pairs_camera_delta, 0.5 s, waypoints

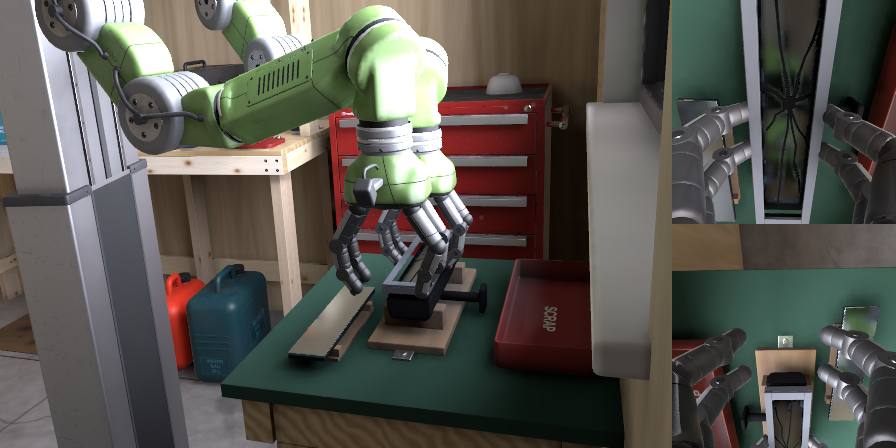R 64 63 770, 7 96 29, -94 -3 33, 59, tips 18 -38 147, 18 38 147, -18 38 147, -18 -38 147. L 125 43 956, 7 96 28, 94 3 -33, 53, tips 18 36 146, 18 -33 146, -18 -33 146, -18 36 146. Base. Camera 405, -7 -96 -29

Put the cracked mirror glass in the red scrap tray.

R: position x=+0 y=+0 z=+0 grip=+1 index index_x=+0 index_y=+0 index_z=+0 middle middle_x=+0 middle_y=+1 middle_z=+0 ring ring_x=+0 ring_y=+0 ring_z=+0 | L: position x=+8 y=-38 z=+20 rotation rx=+0.1 ry=-0.5 rz=-0.1 grip=-15 thumb thumb_x=+0 thumb_y=-41 thumb_z=-17 index index_x=+0 index_y=+54 index_z=-31 middle middle_x=+0 middle_y=+54 middle_z=-31 ring ring_x=+0 ring_y=-57 ring_z=-30 | base forward=+0 left=+0 turn_left=+0.0
